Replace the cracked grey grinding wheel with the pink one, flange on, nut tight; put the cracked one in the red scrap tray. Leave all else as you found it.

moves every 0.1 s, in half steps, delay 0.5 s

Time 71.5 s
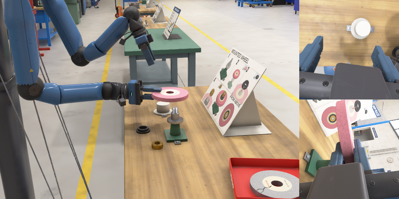C519 R505617593596501473501400500020e382598569 L496599654537593493494494400094e412592671

R500496482498506498500
hold
hold
hold
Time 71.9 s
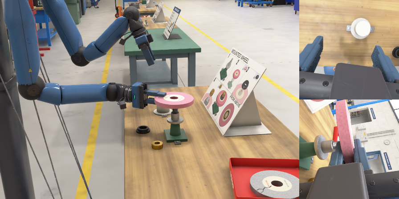C519 R508617576590502457501400499020e384598570 L497599654537593493494494400094e412592671

R500494500498500496500
R500504500
R500520502
R500532502
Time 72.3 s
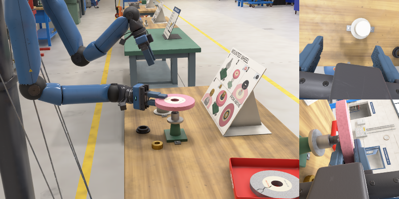C519 R508617573589502454501400499020e384598570 L496599654537593493494494400094e412592671

R500534502
R498532500
R498526500
R498520500
R498518502
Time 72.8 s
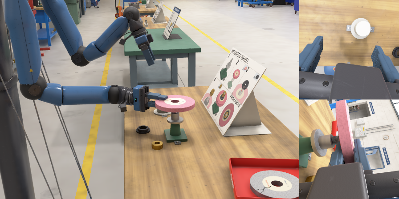C519 R509620573589501454501400500020e386598571 L496599654537593493494494400094e412592671

R498518502
R498518500
R500512500498498498500
hold
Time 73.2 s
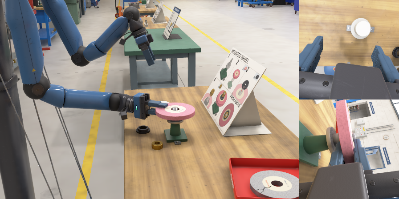C519 R509628573589501454501400500020e388598572 L496599654537593493494494400094e412592671

hold
hold
hold
R498502502502500502522
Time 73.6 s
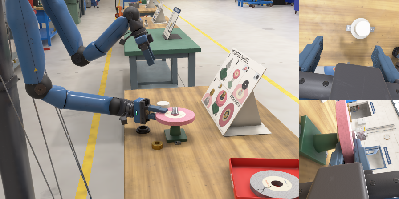C519 R509632573589500455500400500020e390598572 L497599654537593493494494400094e412592671

hold
hold
hold
R500500500
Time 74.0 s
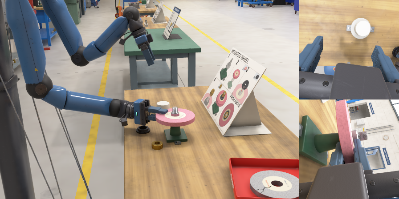C519 R509632573589499455499400500020e390598572 L496599654537593493494494400094e412592671

R500498500500500500500
hold
hold
hold
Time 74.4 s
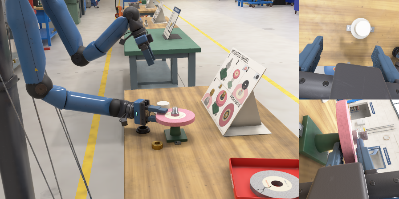C519 R508633574589500455500400500036e390598572 L496599654537593493494494400094e412592671

hold
R483500508
R468500516
R455500521
R453500521502502500500
R466502514510508503500
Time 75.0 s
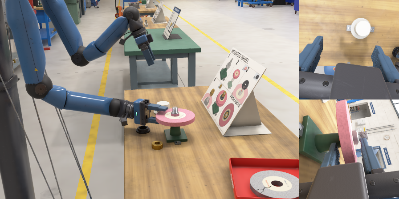C519 R508633574589500455500400500042e389598572 L496599654537593493494494400094e412592671

R483502506518514504534
R490504501523518507500
R492504499527520509500
R492506501527522509500
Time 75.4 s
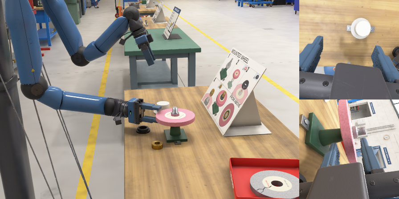C519 R500633578589501454501400499042e384598570 L496599654537593493494494400094e412592671

R490506501527522507500
R490504499529522508500
R492504499529522509500
R492506499529522509500
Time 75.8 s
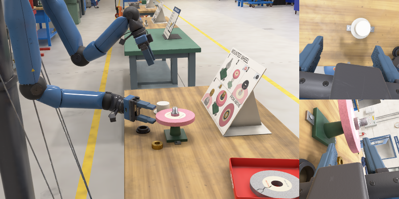C519 R496634578582514445504402482065e385598570 L496599654537593493494494400094e412592671

R492506501529522508500
R492506501527522507500
R492506501527522509500
R492506501529522509500
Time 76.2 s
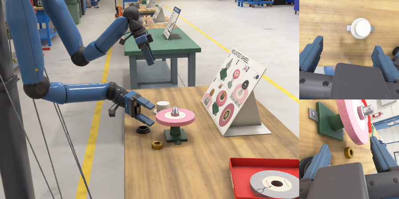C519 R494635579570532437505409460076e388598573 L496598654537593493494494400094e412592671

R492504503529522508500
R492504503529522509500
R492504503529522509500
R494504503527522509500
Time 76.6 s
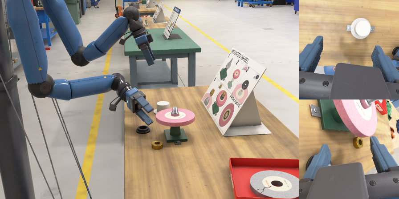C519 R493637579557550435502420440076e392598575 L496599654537593493494494400094e412592671

R492506503527524509500
R491504505529524508500
R493504505529522508500
R491504505527520509500
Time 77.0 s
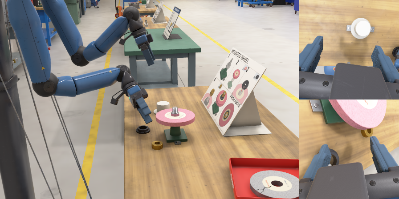C519 R491638580542568440496435424076e396597576 L496599654537593493494494400094e412592671

R491502507527522509500
R493502507529522508500
R493502505529522508500
R493502507529522509500
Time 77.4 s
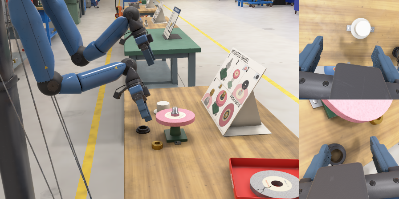C519 R489639580528582450485453413076e400597577 L496599654537593493494494400094e412592671

R493502507529522509500
R493502507527522509500
R493502509527522507500
R495500509527520507500
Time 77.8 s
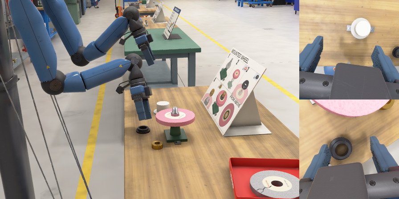C519 R487639582515593466472471408076e403596577 L496599654537593493494494400094e412592671

R495500505525518507500
R496500504517514506500
R498500504512508503500
hold
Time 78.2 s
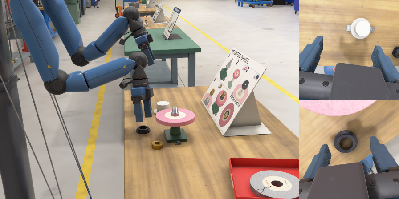C519 R486640584506598483460486410076e406595576 L496599654537593493494494400094e412592671

hold
R498516502
R496532502
R494540501
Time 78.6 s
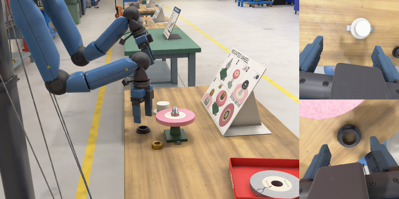C519 R485640585500600499449499414076e407595574 L496599654537593493494494400094e412592671

R496542500
R500538500
R500532500
R500518500
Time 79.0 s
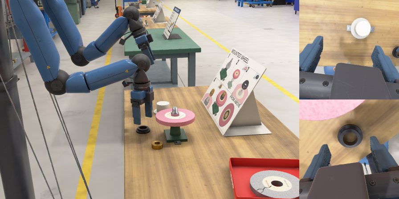C519 R485644585500600500448500414076e407595574 L496599654537593493494494400094e412592671

hold
R500498500500502500500
hold
hold
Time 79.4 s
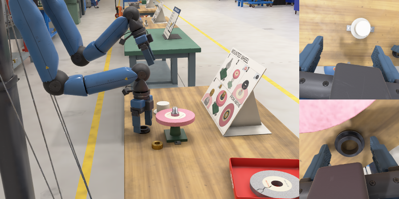C519 R485652585500600500448500414076e406596574 L496599654537593493494494400094e412592671

R498500500500500500460
R498500500500500500460
R500500500500500500460
R500498500500500500460
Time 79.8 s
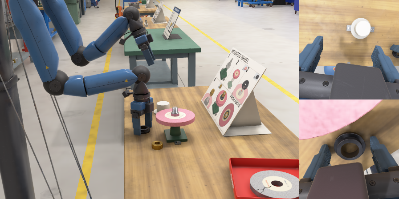C519 R485653585500600500448500415076e406596574 L496599654537593493494494400094e412592671

R500498500500500500460
R500498500500500500490
R500498500500498500490
R500498500500498500490
hold
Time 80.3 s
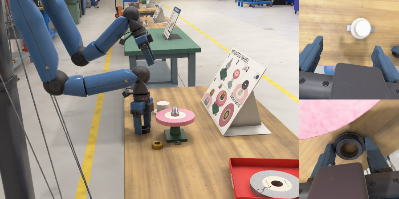C519 R484653585500600500448500415058e405596574 L496599654537593493494494400094e412592671

hold
hold
hold
hold
hold
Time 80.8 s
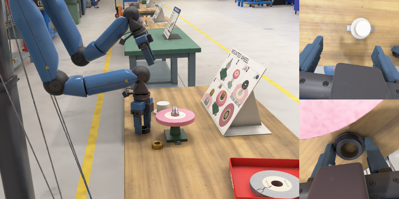C519 R485653585500600500448500414057e406596574 L496599654537593493494494400094e412592671

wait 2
R500482500
R500464500500504498500
R500444500503512494500
R502428500503520490500
R506416499503526488500
R510412497504528486500
R523420491503530488500
R536432482503532492500
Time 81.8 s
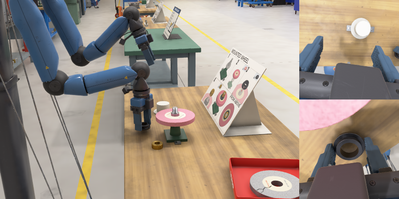C519 R485646585502600501445502417057e405596573 L496599654537593493494494400094e412592671

R553448474504534498500
R566462468504532502500
R577478461501532506500
R579488459499530510500
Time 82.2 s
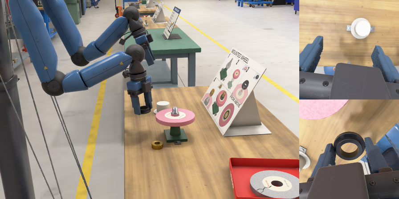C519 R488627584512599502429510430057e406596573 L496598654537593493494494400094e412592671

R571496462501526512500
R558500469501522512500
R541500479499516510500
R526500485499510506500
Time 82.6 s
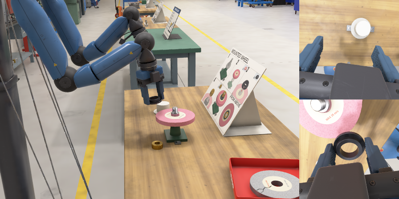C519 R502619577511599501413510451057e421591572 L496599654537593493494494400094e412592671

R511500493
R502498500500500500500
hold
hold
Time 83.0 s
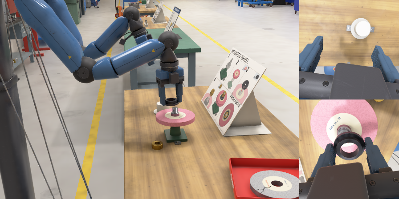C519 R515619570501600500406501467057e437582570 L497599654537593493494494400094e412592671

R498512502
R498524502
R500530502
R500530502
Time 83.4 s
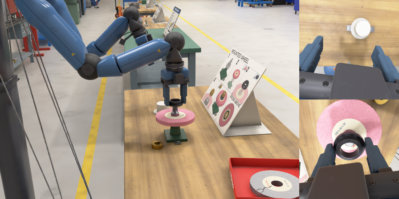C519 R516619569500600500405500468057e439580570 L496599654537593493494494400094e412592671

R498526502
R498520500
R500516500
R498514500
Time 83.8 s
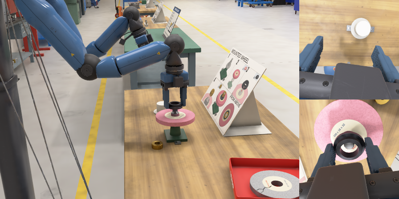C519 R516624569500600500405500468057e438581570 L496599654537593493494494400094e412592671

R500506500
hold
hold
hold
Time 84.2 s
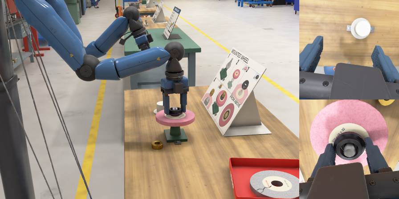C519 R516629570500600500405500468057e437582570 L496599654537593493494494400094e412592671

R498500500500500500513
hold
hold
hold
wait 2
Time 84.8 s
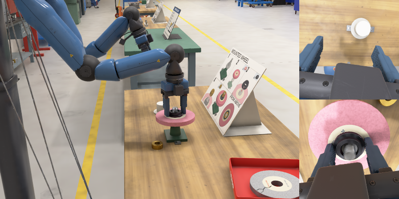C519 R516630570500600500405500468057e437582570 L496599654537593493494494400094e412592671

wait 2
R500484500
R500468500500502500500
R500464500500510500500
R498468498500518500490
R495470491500526500500
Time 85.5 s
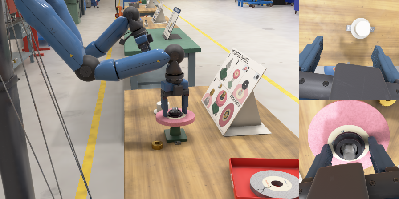C519 R516630569500600500405500468070e437582570 L496599654537593493494494400094e412592671

R488474482500532500500
R479486473500536498500
R472498464500536498500
R468504460500536498500
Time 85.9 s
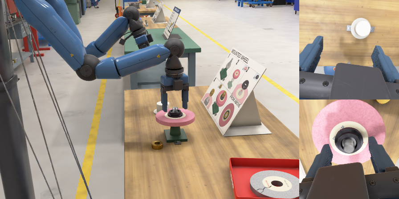C519 R516623569500600500403500475070e438581570 L496599654537593493494494400094e412592671

R467508458500536496500
R468510460500536496500
R470512464500536498500
R472518466500536500500
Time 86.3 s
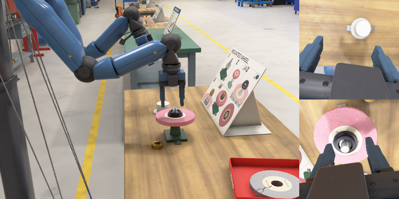C519 R513620565501600500400501498060e436582569 L496599654537593493494494400094e412592671

R475522469500536500500
R481526476500536500500
R482530480500536502500
R484536484502536502500
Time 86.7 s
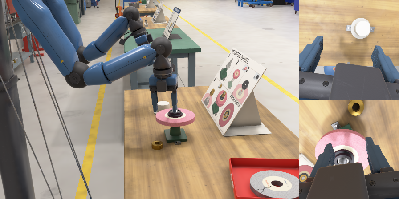C519 R506622556504600500403504526060e429587566 L496599654537593493494494400094e412592671

R489540487502536502500
R493542493502534504500
R494540497502530504500
R496530498500522502500
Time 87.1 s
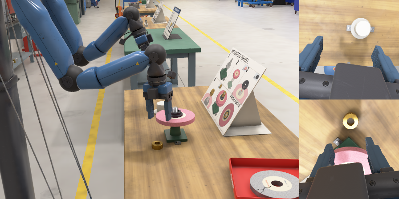C519 R501627550504600499414503552060e423589564 L496599654537593493494494400094e412592671

R498520500500514502500
hold
hold
R500500500
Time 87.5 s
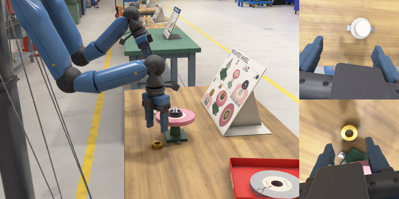C519 R499636547501600500431500573060e421590563 L496599654537593493494494400094e412592671

hold
R500502500
R500514500
R500530500
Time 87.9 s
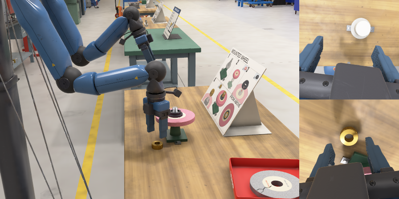C519 R498640547500600500438500579060e421590563 L496599654537593493494494400094e412592671

R500538500
R500540500
R500538500
R498532500
